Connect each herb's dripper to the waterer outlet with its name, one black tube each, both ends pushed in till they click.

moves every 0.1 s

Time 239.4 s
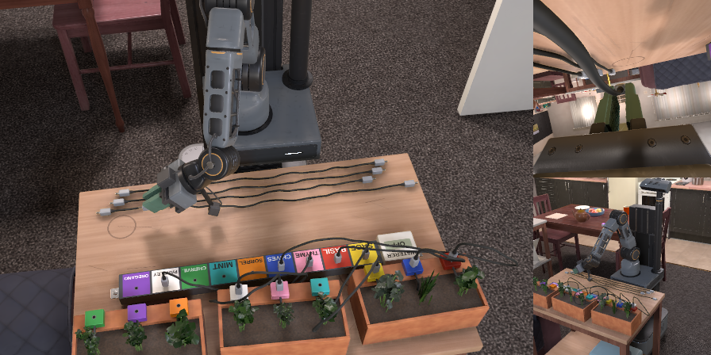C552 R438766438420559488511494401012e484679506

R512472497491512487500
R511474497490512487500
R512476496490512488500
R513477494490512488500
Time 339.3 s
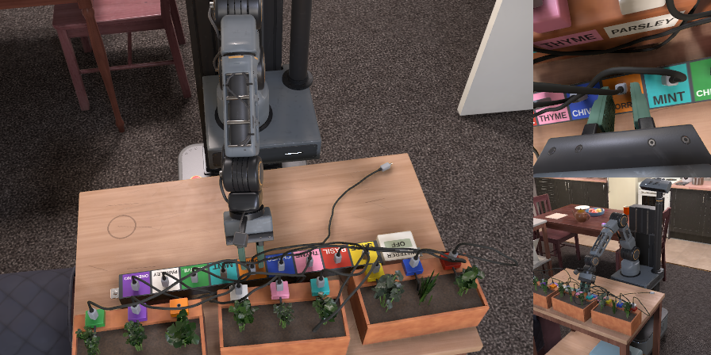C552 R495770401508584446401502489024e488681499

R499489505
R499479508
R500471511501501500500
R501465515505503498500
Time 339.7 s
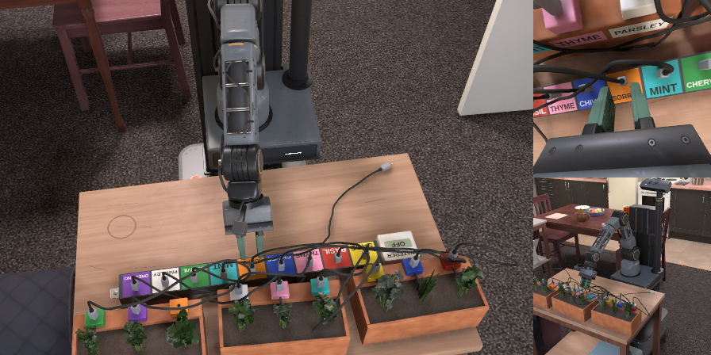C552 R495764404508584446401502489024e488679505

R503460518509505496500
R505458520513507494500
R509460522515509493500
R512465522516509493500
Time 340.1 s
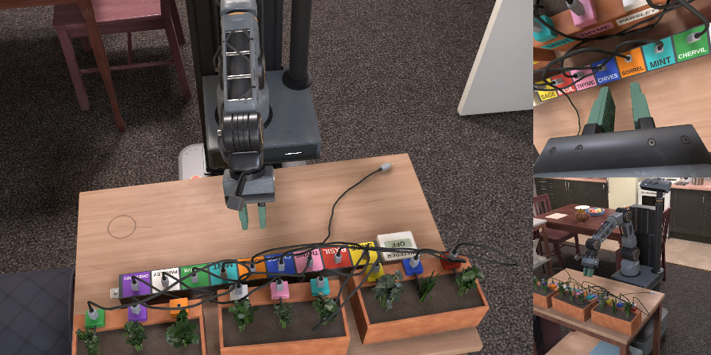C552 R497746412510591460401511500024e488676514

R516469523516509492500
R521474525517509492500
R527480527517509492500
R531488526517509492500
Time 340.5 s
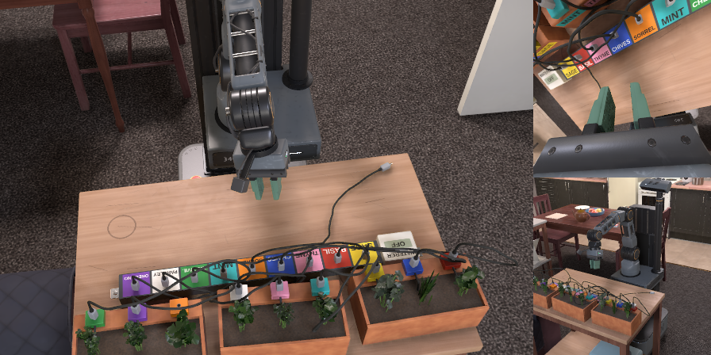C552 R505735423516597480403520516024e489676517

R533495525517510492500
R534501525516509492500
R535504525516509492500
R535505524516509492500
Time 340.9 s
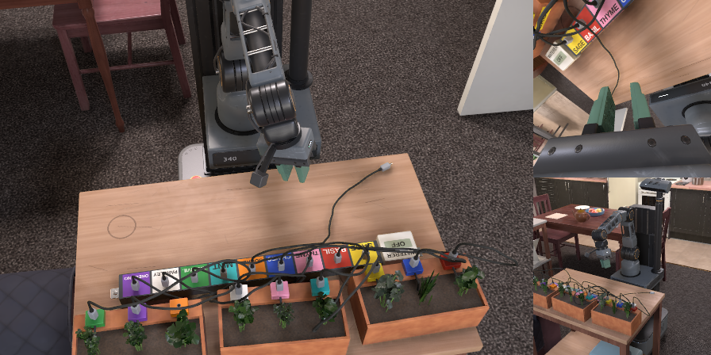C552 R519734433526597499409524534024e490676516

R534506524517509492500
R534508524517509492500
R534509524516509492500
R534510524516509492500
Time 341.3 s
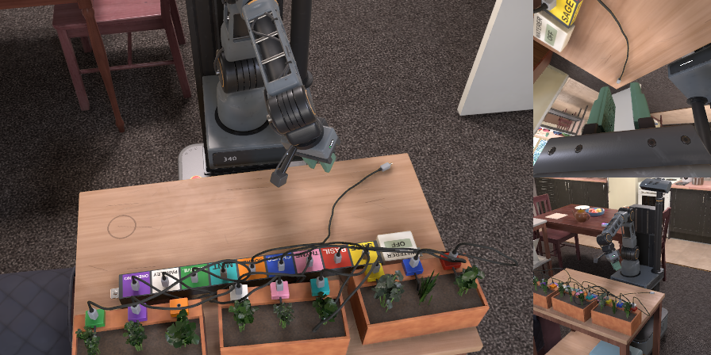C552 R531736442535592515417524550024e492676515

R533511524516509492500
R533512524516509492500
R533513524517510492500
R532515523516510492500
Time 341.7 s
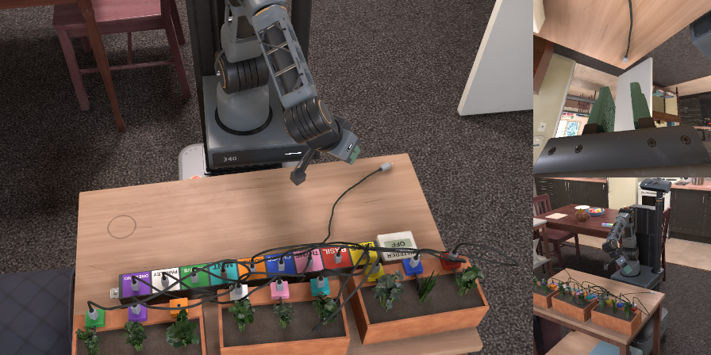C552 R546741452548583530427519565024e494676514

R532517523516509492500
R531519522516509492500
R530521521516509492500
R529524521515509492500
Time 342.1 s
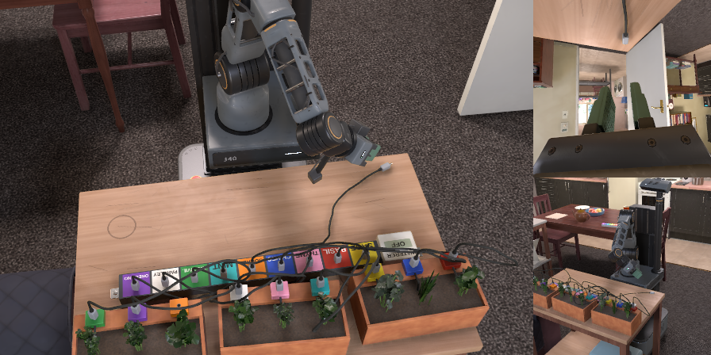C552 R560750462563566541440509579024e497678511

R528528520513508493500
R525529517510506495500
R520528513506504497500
R514524510503502498500
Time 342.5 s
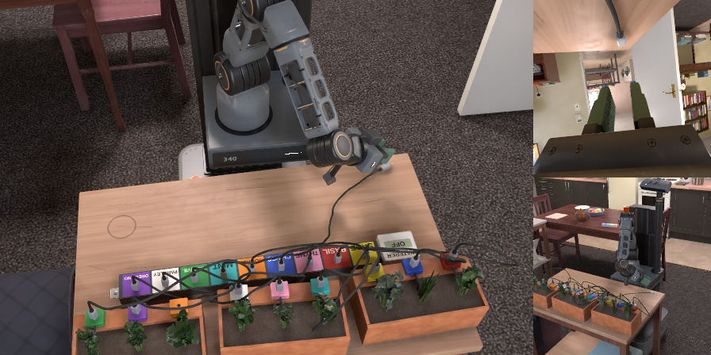C552 R571761470571555544447500585024e502680505

R509519506
R505513503
hold
hold
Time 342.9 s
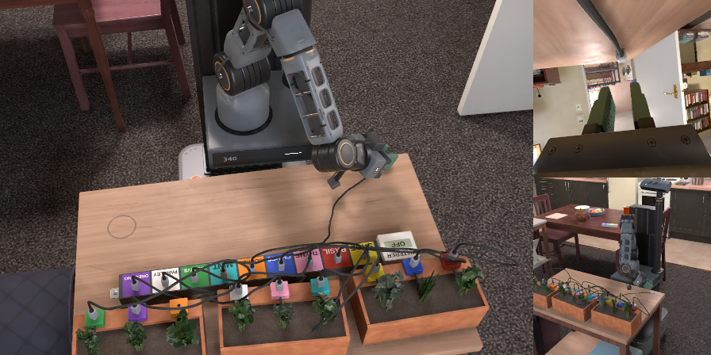C552 R574767471572554544448500585024e505682503

hold
hold
R501504502
R501509503
R501513504
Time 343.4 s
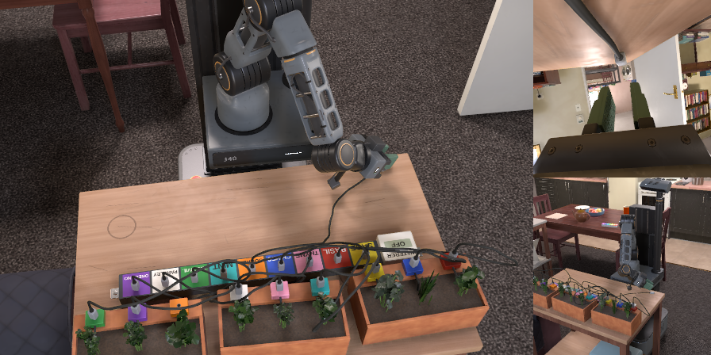C552 R574768472572554544448500585024e506682502

R500514504
R500514503
R500513502
R500510501
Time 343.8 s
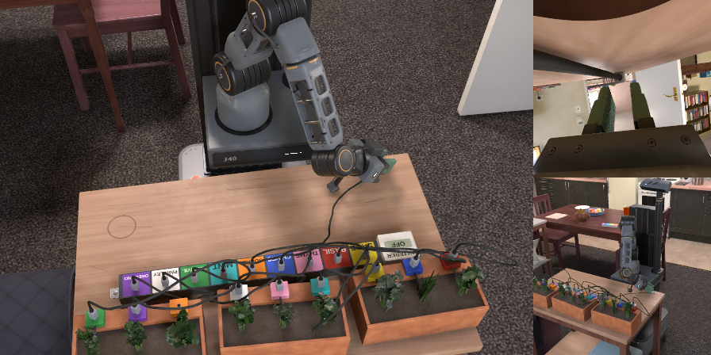C552 R574773473572554544448500585024e507684500

R500508500
R500507500
R500506500
R500504500
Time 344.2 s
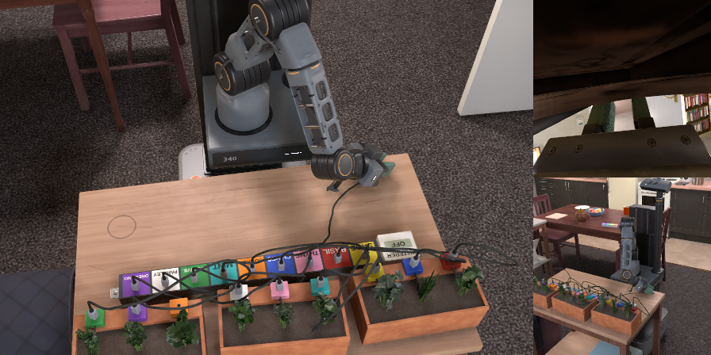C552 R574777474572554544448500585024e508685498

hold
hold
R500502500499500501476
hold
hold
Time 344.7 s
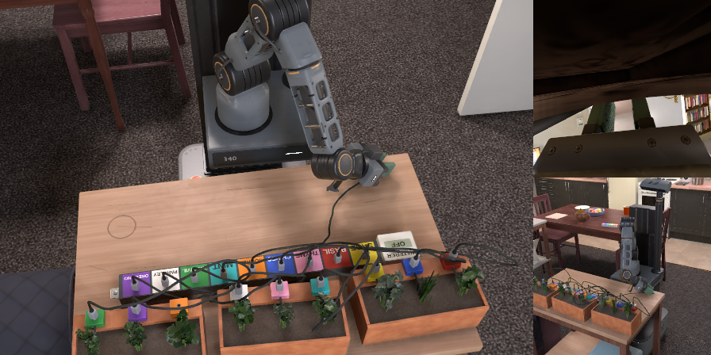C552 R574777474572554544448500585024e509685498

hold
hold
hold
hold
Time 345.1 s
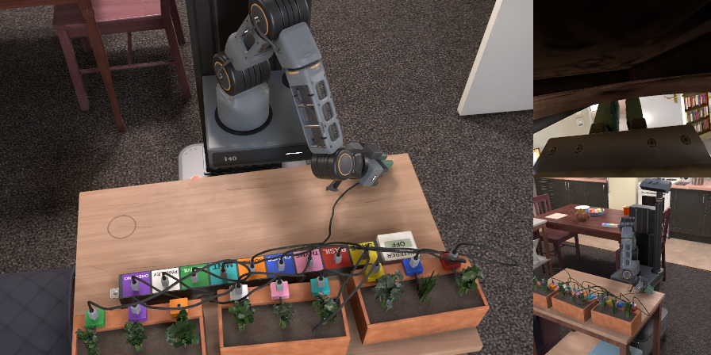C552 R574777474571554544448500585012e508685498

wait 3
R499495498
R496488496
R491478494
R488472492499500501500
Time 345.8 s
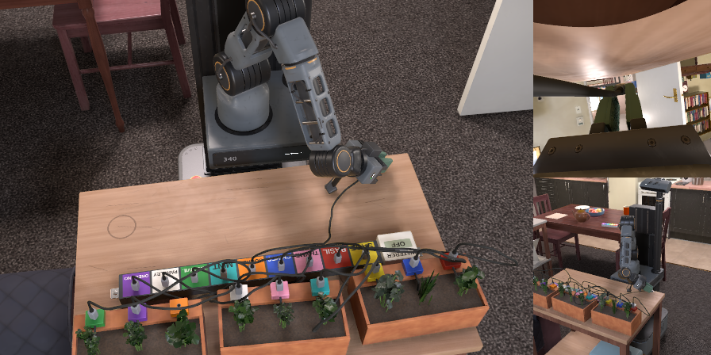C552 R572773472572555543448500585012e506683500

R483465488496498503500
R478461484493496504500
R474460480490495506500
R471461478488494508500
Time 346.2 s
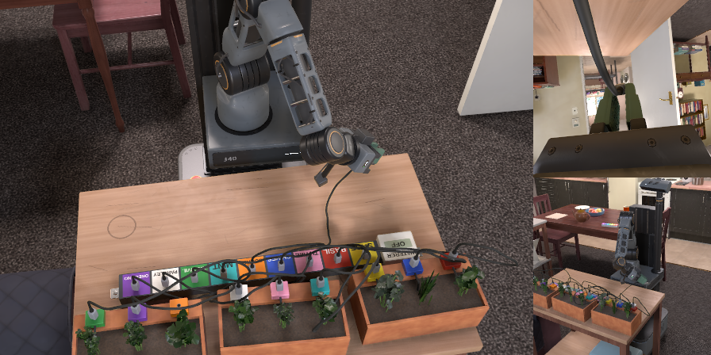C552 R565759467568561542445504583012e499678509

R467463475486493510500
R465466473486492510500
R463469470486492510500
R462472469486492510500
